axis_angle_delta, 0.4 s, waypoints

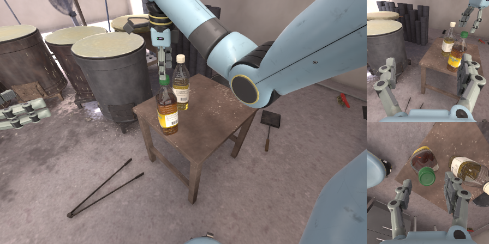R 539 -362 297, 9 -3 -100, 69 -72 8, 60. L 616 -8 326, 35 -92 -14, -93 -36 0, 104. Camera 133 -57 564, 50 -49 -71, -70 -71 0

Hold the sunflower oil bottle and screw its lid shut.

right position: -3.1 0.6 1.1; rotation: -0.23 -0.97 0.02 14.6; gripper: 8.0
left position: 0.0 0.0 0.0
